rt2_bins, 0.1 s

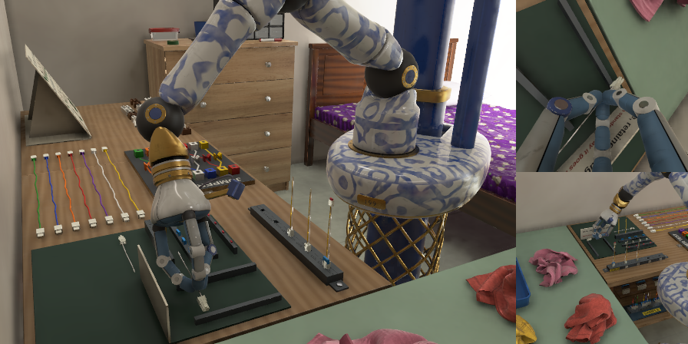R 638 -82 42, 30 49 -81, 95 -10 29, 0, tips 0 -7 147, 7 4 146, -7 5 147. Camera 1073 298 430, -79 -50 -36, -54 84 1

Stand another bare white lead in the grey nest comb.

0 128 128 128 128 128 128 255 128 128 128 127 128 127 128 127 127
